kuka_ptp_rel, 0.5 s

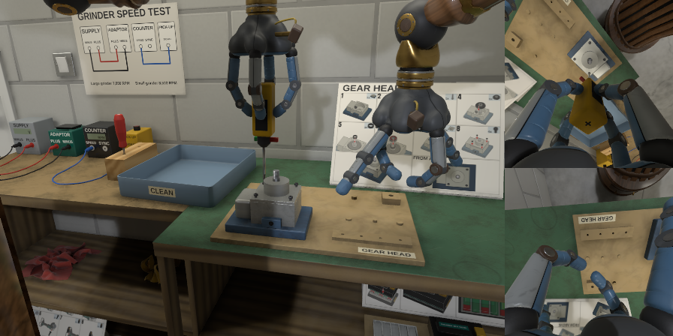R joints 59 80 -121 107 70 -64 5, 582 -317 984, 0 0 -100, 64 77 0, 19, tips 0 -19 163, 146 0 157, 0 19 163, -146 0 157. L joints 24 66 -91 108 66 -96 93, 565 -36 1118, 0 1 -100, -98 -18 0, 35, tips 0 27 178, 27 0 178, 0 -28 178, -28 0 178. Torso joints 582. Base. Camera -123 -333 1251, 85 41 -33, 42 -91 -4

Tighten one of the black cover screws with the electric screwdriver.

R: PTP_REL {A1 -0.03, A2 -0.01, A3 0.02, A4 -0.07, A5 0.05, A6 -0.01, A7 -0.05}
R: GRIP(18.7)
L: PTP_REL {A1 0.03, A2 -0.11, A3 -0.11, A4 -0.01, A5 -0.12, A6 0.06, A7 -0.01}
L: GRIP(20.5)
